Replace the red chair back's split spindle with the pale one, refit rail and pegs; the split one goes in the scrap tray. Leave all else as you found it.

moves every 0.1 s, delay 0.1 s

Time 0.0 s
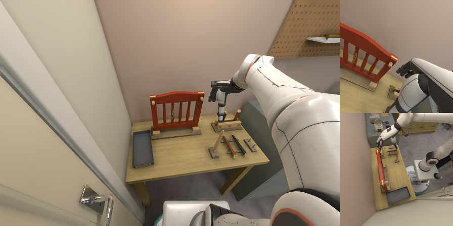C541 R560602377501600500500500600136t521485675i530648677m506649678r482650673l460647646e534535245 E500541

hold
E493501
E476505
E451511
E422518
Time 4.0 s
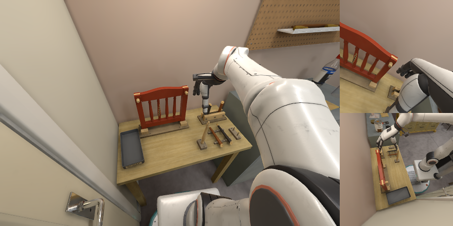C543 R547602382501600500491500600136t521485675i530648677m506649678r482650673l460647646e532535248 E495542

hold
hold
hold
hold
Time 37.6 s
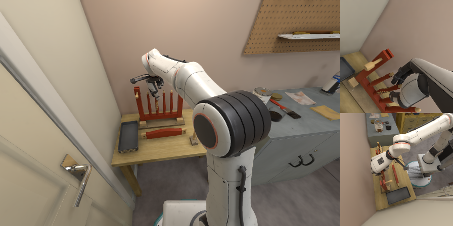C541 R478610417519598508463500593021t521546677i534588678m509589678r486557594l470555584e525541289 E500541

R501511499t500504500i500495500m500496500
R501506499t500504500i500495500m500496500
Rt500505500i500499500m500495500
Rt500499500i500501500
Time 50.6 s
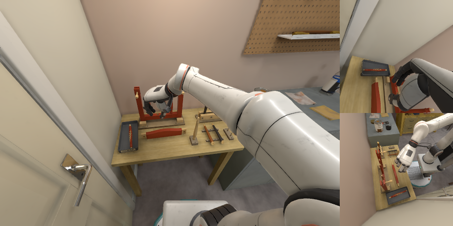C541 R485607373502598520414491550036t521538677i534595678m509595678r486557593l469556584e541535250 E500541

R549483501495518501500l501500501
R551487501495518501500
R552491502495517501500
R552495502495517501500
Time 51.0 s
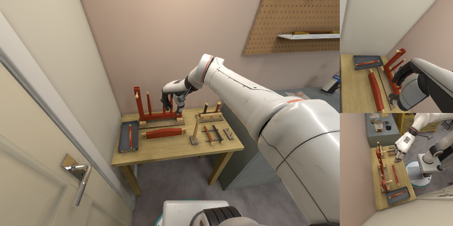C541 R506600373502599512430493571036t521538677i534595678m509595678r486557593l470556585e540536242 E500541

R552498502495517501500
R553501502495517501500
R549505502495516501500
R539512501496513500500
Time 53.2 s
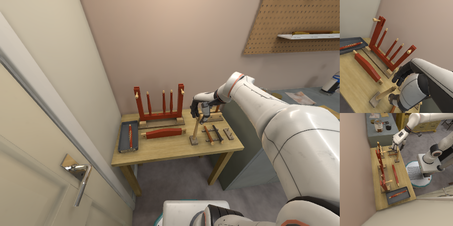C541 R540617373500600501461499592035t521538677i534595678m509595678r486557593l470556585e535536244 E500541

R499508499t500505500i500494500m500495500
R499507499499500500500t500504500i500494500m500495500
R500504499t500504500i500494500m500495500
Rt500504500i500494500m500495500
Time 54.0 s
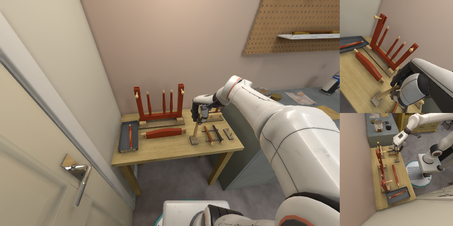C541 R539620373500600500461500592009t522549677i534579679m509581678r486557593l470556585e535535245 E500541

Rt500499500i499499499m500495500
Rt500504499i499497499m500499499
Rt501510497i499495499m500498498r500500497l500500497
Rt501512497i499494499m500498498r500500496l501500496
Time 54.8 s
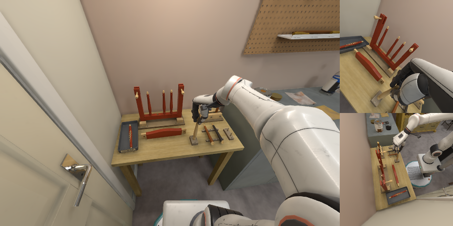C541 R539620373500600500461500592004t521551677i534576679m509579678r486557588l470557579e535535245 E500541

R500499500r499501496l500501497
R500492500r500501496l500501497
R500485499i498494498r500501496l500501497
R501480499t501510497i498495498m500496498l500501497
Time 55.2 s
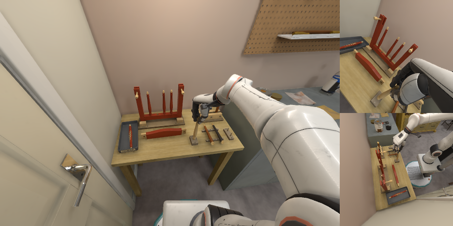C541 R539618373500600500461500592004t521551677i534575679m508578678r486558583l470558575e535535245 E500541

R500476500r499502498
R497467501
R491459502
R477462506i499494498m500495498r500502499
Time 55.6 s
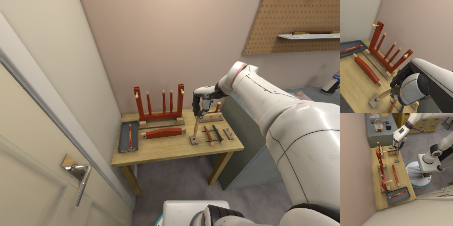C541 R538606373500600501461499592004t521552677i534576679m508578678r486560580l469559573e535536243 E500541

R463473511t501512496i498493497m500494497
R454486514t502513496
R451495515500499501500t502514496m500493497
R450499515
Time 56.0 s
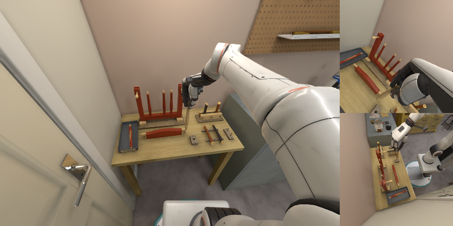C541 R521596378501600500461500592003t521552676i534575678m509578678r486561580l469559573e538535245 E500541

R450500515i498492498
R449500515
R450500516
R453500519501500501500
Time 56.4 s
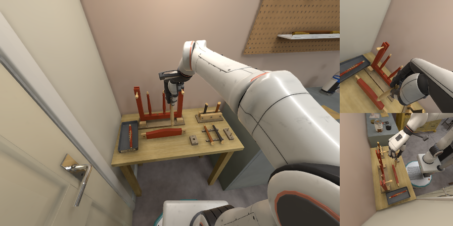C541 R499596385501600500461501592003t521552677i534575679m509578678r486561580l469559573e539534254 E500541

R457500523
R467501526
R477502529
R485502532
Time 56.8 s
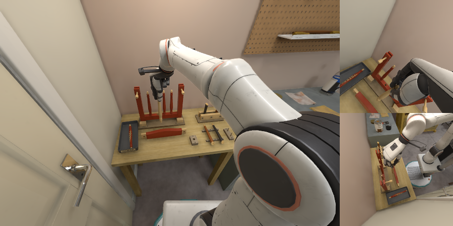C541 R482596396501600500461501592003t521552677i534575679m509578678r486561580l469559573e535535268 E500541

R491502533
R495502535
R497503534
R498502529
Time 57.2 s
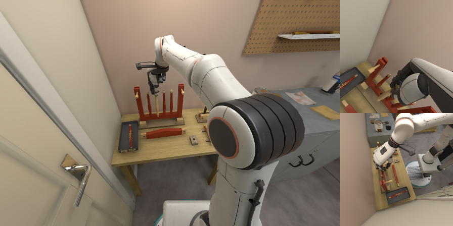C541 R478597410501600500461501592003t521552677i534575679m509578678r486561580l469559573e530538282 E500541

R499501522
R500500511
hold
R502498499
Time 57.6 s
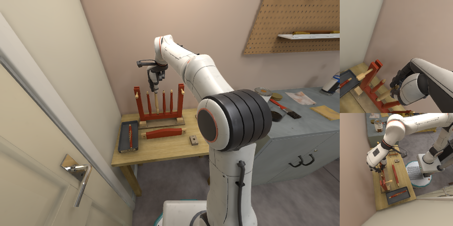C541 R476598418500600500461500592003t521552677i534575679m509578678r486561580l469559573e527541291 E500541

hold
hold
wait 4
R502498498
hold
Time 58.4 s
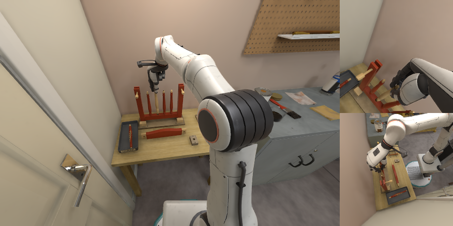C541 R477598418500600501461499592003t521552677i534575679m509578678r486561580l469559573e528541291 E500541

hold
hold
R500502499
R499506499
R499507498
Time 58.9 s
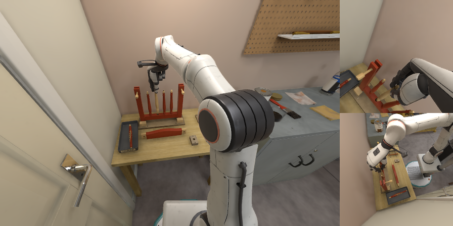C541 R477598418500600501461499592003t521552677i534575679m509578678r486561580l469559573e528541291 E500541

R500506498
R501503499
R501503499
hold
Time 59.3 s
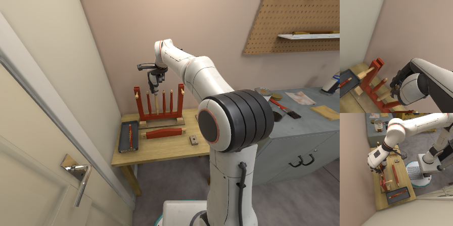C541 R476601418500600501461499592003t521552677i534575679m509578678r486561580l469559573e528541291 E500541

hold
hold
R502504499t502516495i498492497m499492496
R503508498t502517494i498491496m499491495
R504511498
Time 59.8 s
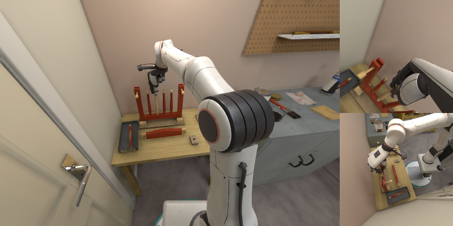C541 R476602418500600501461499592003t521552677i534575679m509578678r486561580l469559573e528541291 E500541

R503512498m500492496
R502514498
R502517498
R502519499
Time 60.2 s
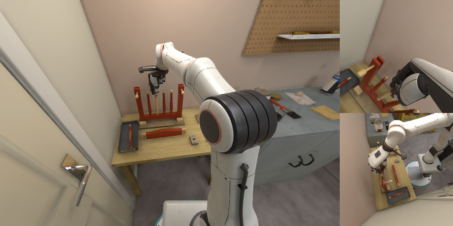C541 R477603418500600502461498592002t521553676i535575678m509578677r486561580l469559573e528541290 E500541

R501519499
hold
hold
hold
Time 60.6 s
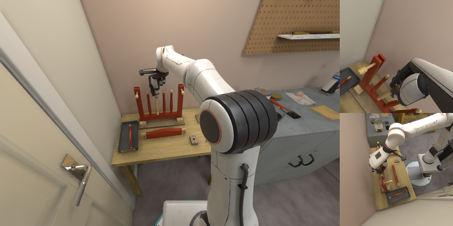C541 R477606418500600502461498592002t521553676i535575678m509578677r486561580l469559573e528541290 E500541

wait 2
R501507499t501508498i498495499m500496499
R501503499t500501500i500499500m500499500
R501500499t500499500i500501500m500501500
R501497499t500499499i500502499m500502499
R501489499t500498499i500502499m500502499
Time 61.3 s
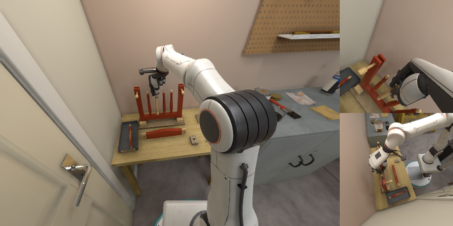C541 R477606418500600501461499592004t521551676i535576679m509579678r486561580l469559573e528541290 E500541

R501478498t500498500i500502500m500503500
R502469496t500491501i501512501m500509501r500497504l500499502
R502468493t500486501i499516500m500514501r500495505l501497508
R502476488i499515499m500512500r500498508l500499506
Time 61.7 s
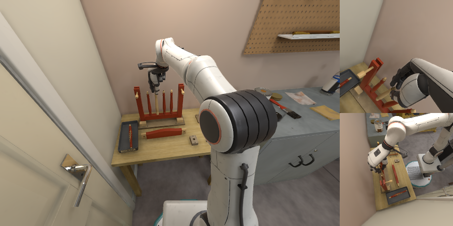C541 R477598417500600501461499592014t521547676i535581679m509584677r486560581l469559573e528541290 E500541

R502488485t500495500r500499505l500499503
R502495490i499503500m500502500r500499504l500500502
Rr500500503l501500502
Rr500500503l501500502
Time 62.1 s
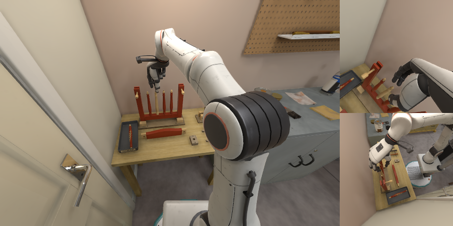C541 R478591413500600501461499592038t521536677i534596678m509596677r486556588l469556580e529539286 E500541

Rr500500503l501500502
Rr500500503l500500502
Rl500500502
Rl500499502
hold
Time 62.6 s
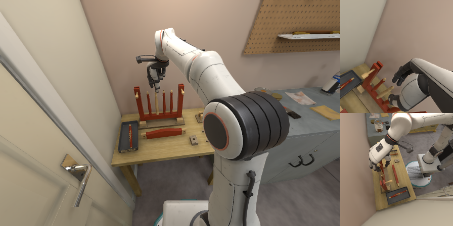C541 R478591413500600501461499592038t521537677i534596678m509596678r486557593l469556584e529539286 E500541

R502499496t500497500i500503500m500503500l501499501
R504498487500501500500t500492500i500508500m500508500
R506497475500502500500
R508496461500503500500
R510498452500504500500
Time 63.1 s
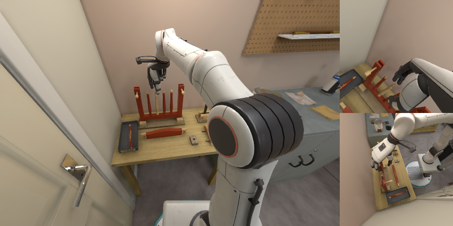C541 R479591408500600501462499593051t521530677i534603678m509603678r486557594l470555585e531537281 E500541

R512509450500505499500
R512523456500506499500
R509537469499506499500
R507547483499506499500
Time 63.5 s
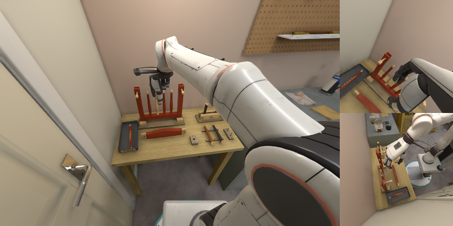C541 R483595388500600502470498595053t521529677i534604678m509604678r486557594l470555585e538534260 E500541

R505554494499505499500
R504555499499504500500
R504554501499504500500
R504553500500505500500
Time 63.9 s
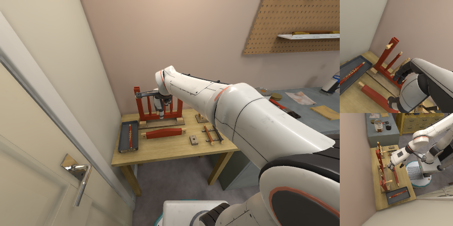C541 R485618384501600501477499597054t521529677i534604678m509604678r486557594l470555585e539534258 E500541

R503550500501504499500
R502546500
R501536500500501500500
R501525499
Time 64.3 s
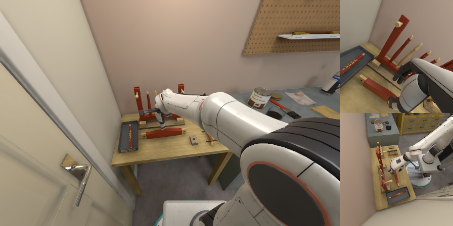C541 R486640384501600501482499598054t521529677i534604678m509604678r486557594l470555585e536535265 E500541

R501511499
hold
R501498500
hold
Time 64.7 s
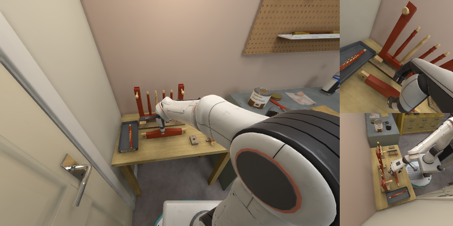C541 R486647384501600501483500598054t521529677i534604678m509604678r486557594l470555585e534535268 E500541

hold
hold
hold
R501499501
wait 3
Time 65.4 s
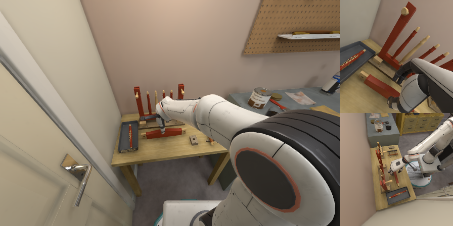C541 R487647385501600501483499598054t521529677i534604678m509604678r486557594l470555585e534535268 E500541

R500510499t500506500i500495500m500496500
R500522500
R500530500t500506500i500495500m500496500
R500531501501501500500t500504500i500495500m500496500
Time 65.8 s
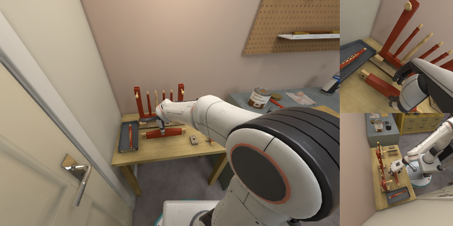C541 R486652385501600501483500598046t521533677i534600678m509601678r486557594l470555585e533535271 E500541

R499528500t500504500i500495500m500496500
R499520500t500504500i500495500m500496500
R500510499t500504500i500495500m500496500
R501502499t500504500i500495500m500496500
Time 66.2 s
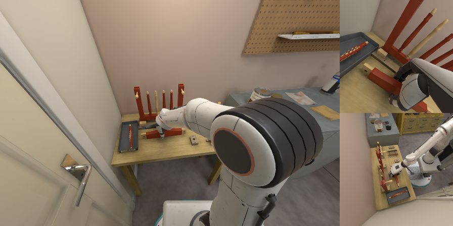C541 R486664385501600501483499599035t521538677i534594678m509596678r486557594l470555585e530537277 E500541

Rt500504500i500495500m500496500
Rt500504500i500495500m500496500
Rt500504500i500495500m500496500
Rt500504500i500495500m500496500
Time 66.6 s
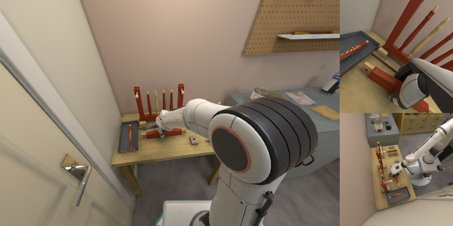C541 R486664385501600502483499599024t521543677i534587678m509591678r486557594l470555585e530537278 E500541

Rt500499500i500499500m500496500
Ri500500499m500496500
Rm500496500
Rt500502500i500499500m500501500
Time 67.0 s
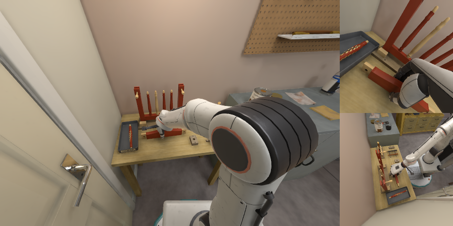C541 R486664385501600502483499599021t521543677i534586678m509586678r486557594l470555585e530537278 E500541

Rt501514497i499494499m500496498r500501498l500501498
Rt502526492i498488496m500491495r500500496l501500496
Rt503533488i497484494m499486493r500500496l501501496
Rr500500496l501501496
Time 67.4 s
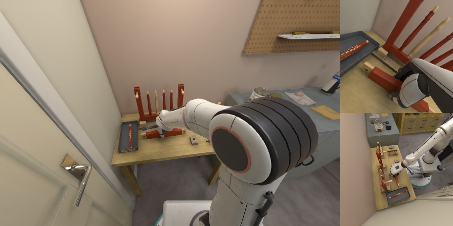C541 R486664385501600502483499599017t521546676i534585678m509585677r486557591l470556582e530537278 E500541

R501497500m499485494r500500496l501501496
R501487500i497484494r500500496
R501475500r499501496l500501497
R500461499r499501496l500500497
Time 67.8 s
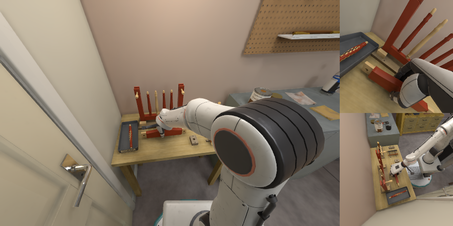C541 R486661385501600502483499599017t521546676i533584678m509585678r487557586l471557577e530536277 E500541

R500452499r500501496l500501497
R500446500
R500445501r500502498l500501498
R499446502
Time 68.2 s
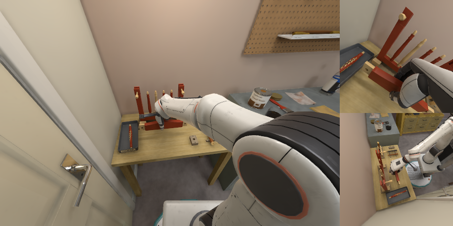C541 R486640385501600502484498599017t521546676i533584678m509585678r486558581l470558574e535535267 E500541

R499446502499501500500
R499445502r499502499l500501499
R499445502
R499446502
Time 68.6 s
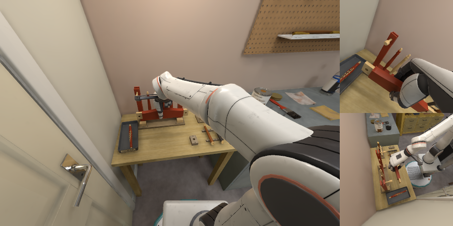C541 R485617386501600502485499599017t521546676i533584678m509585678r486560580l469559572e538534261 E500541

R499445503
R499445504
R498447507
R497452518
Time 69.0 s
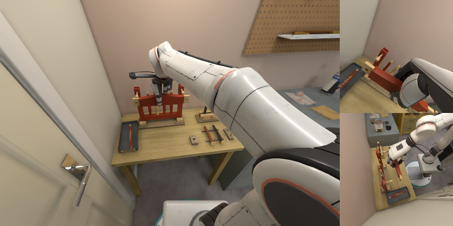C541 R485594388501600501485499599017t521546676i533584678m509585678r486560580l469560572e538534260 E500541

R496461530
R494477542
R494490549500501500500
R494499549
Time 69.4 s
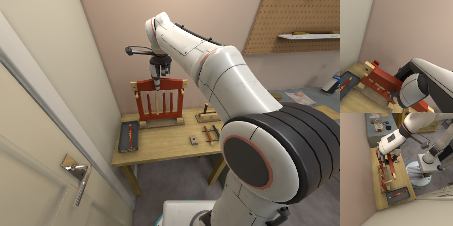C541 R482580402501600501485500599016t521546676i533584678m509585678r486561580l469560572e532536273 E500541

R495502541
R497506528
R499510514
R501506504
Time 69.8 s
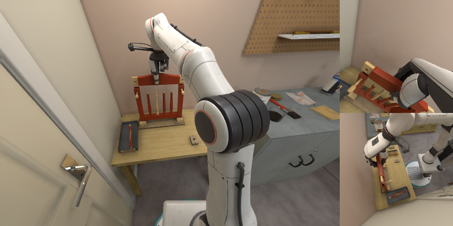C542 R480583417502600499485501599016t521546676i533584678m509585678r486561580l469560572e526541290 E500541

hold
hold
hold
hold
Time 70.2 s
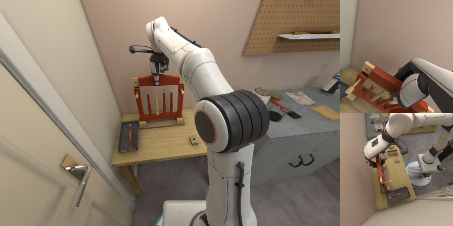C541 R480584418501600501486499599016t521546676i533584678m509585678r486561580l469560572e526541291 E500541

hold
hold
R501498498
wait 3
R500500498501500499500
